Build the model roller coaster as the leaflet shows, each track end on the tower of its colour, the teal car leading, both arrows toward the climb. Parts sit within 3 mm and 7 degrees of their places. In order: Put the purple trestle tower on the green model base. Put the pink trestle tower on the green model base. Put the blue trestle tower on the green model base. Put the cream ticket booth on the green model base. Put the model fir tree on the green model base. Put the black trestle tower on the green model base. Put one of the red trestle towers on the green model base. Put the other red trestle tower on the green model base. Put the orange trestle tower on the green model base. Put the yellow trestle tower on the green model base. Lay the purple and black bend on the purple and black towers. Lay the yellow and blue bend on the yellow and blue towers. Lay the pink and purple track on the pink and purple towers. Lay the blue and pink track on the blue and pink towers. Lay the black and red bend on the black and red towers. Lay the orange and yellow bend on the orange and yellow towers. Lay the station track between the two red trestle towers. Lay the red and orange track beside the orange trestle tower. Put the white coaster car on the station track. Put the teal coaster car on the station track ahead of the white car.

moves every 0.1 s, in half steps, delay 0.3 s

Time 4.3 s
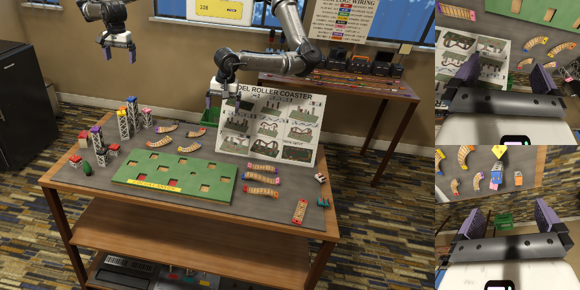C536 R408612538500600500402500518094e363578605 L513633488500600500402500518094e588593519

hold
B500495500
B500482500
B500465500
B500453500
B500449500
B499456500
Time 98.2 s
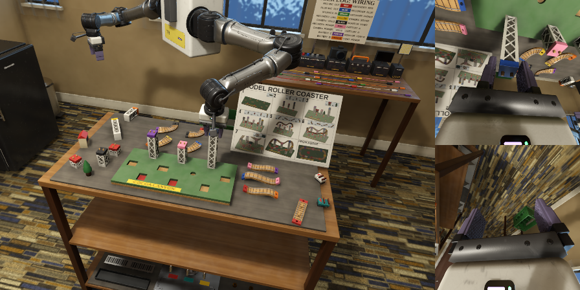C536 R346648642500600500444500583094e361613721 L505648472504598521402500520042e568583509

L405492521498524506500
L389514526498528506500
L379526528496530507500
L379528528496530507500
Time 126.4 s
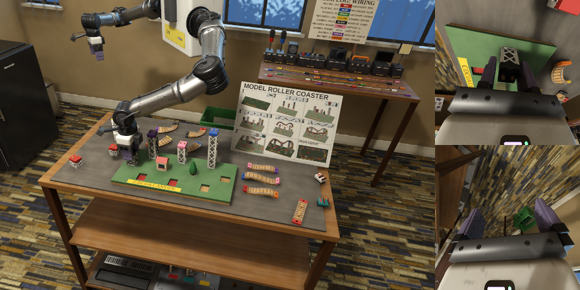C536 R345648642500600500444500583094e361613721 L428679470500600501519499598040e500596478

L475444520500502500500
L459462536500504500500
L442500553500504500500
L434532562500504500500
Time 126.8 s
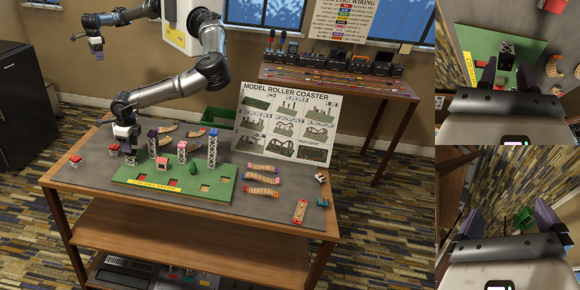C536 R346648642500600500444500583094e361613721 L425668472500600501519499598046e501592477

L433552563500504500500
L439554556499504502500e426530513
L454546542499504502500e440520512
L469536526e460518510
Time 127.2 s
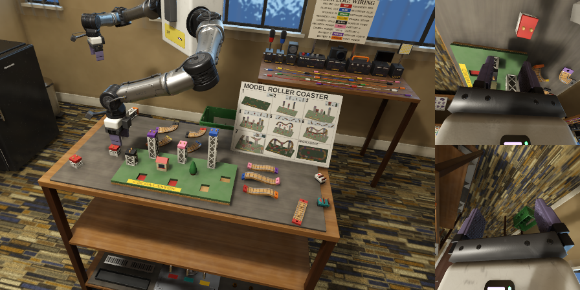C536 R345648642500600500444500583094e361613721 L413672484500600501522499598048e488596478

L484522513
L493512505500500500500
L499506502
hold
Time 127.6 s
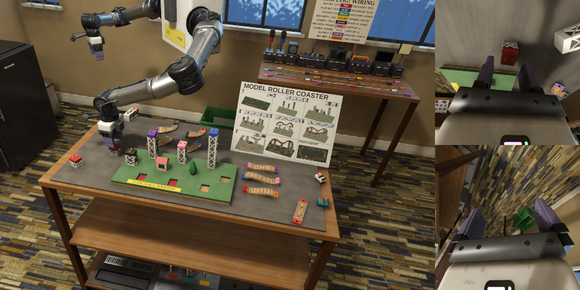C536 R345647642500600500444500583094e361613721 L405680490500600500523500597048e479600480

hold
hold
hold
L500506500
L502514501
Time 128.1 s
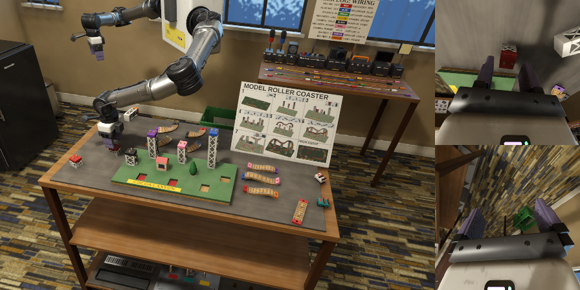C536 R346648642500600500444500583094e361613721 L405681490500600500524500597048e479600480

L502528501500498500500
L500536500500498500489
L500536500
L500528500
L500516500
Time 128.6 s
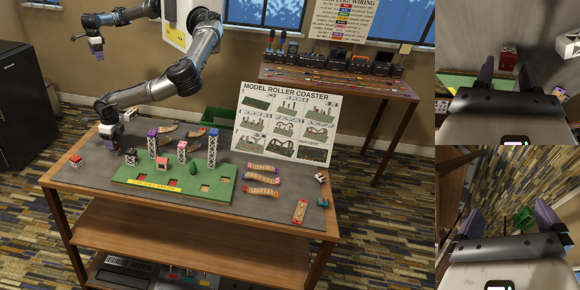C536 R346648642500600500444500583094e361613721 L405685490500600500523500597048e478603481

hold
hold
L500500500500500500463
hold
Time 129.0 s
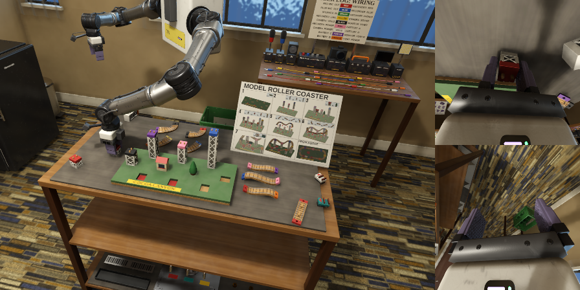C536 R346648642500600500444500583094e361613721 L405690490500600500523500597037e477605482

hold
hold
hold
hold
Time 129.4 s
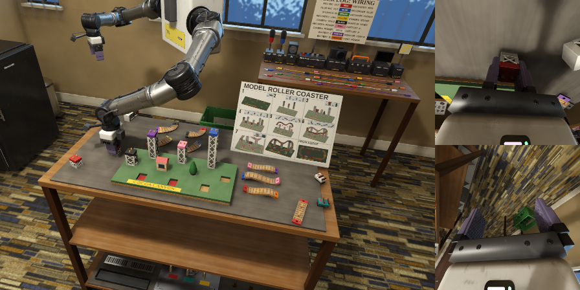C536 R346648642500600500444500583094e361613721 L405690490500600500523500597030e477605482

L503492497500502500500
L505480494500506500500
L513458485500516500500
L521440476500528500500
L533422462500540500500e547450482
L539416454500550500500
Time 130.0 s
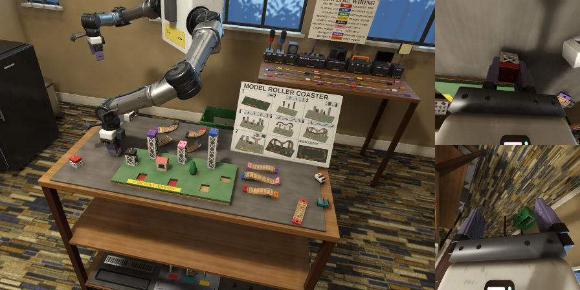C536 R346648642500600500444500583094e361613721 L406687490500600500526500597029e479603481

L544418448500556500500
L550430445501560498500
L555450439501568498500
L559470434500574500500
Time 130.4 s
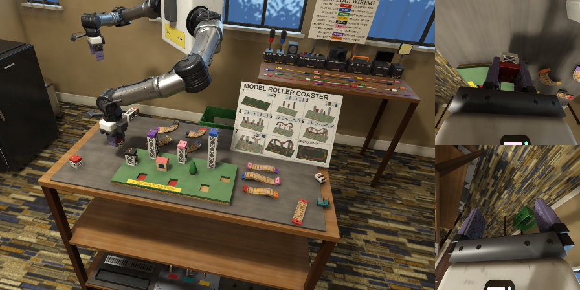C536 R346648642500600500444500583094e361613721 L413671482499600500554500584029e490593477

L561490431498578499500
L561508431498578499500e546492502
L557532436500572500500e534502503
L551552441499564502500e521512503
